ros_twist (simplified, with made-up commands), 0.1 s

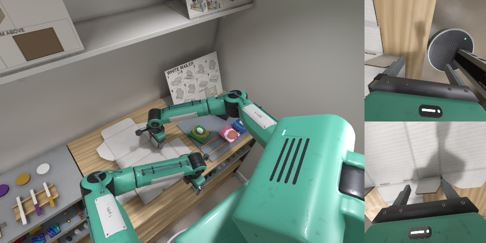R 649 -91 869, 2 0 -100, 100 7 2, 81. L 356 -109 861, 0 0 -100, -100 -6 0, 108. Base. Camera 112 205 1799, 48 -42 -77, -58 -81 8

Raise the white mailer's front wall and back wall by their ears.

right_twist: {linear: {x: -0.063, y: -0.009, z: 0.056}, angular: {x: 0.00, y: 0.00, z: 0.00}}
right_gripper: {position: 0.079}
left_twist: {linear: {x: 0.066, y: 0.000, z: 0.035}, angular: {x: 0.00, y: -0.43, z: -0.01}}
left_gripper: {position: 0.110}
cmd_vel: {linear: {x: 0.000, y: 0.000}, angular: {z: 0.00}}
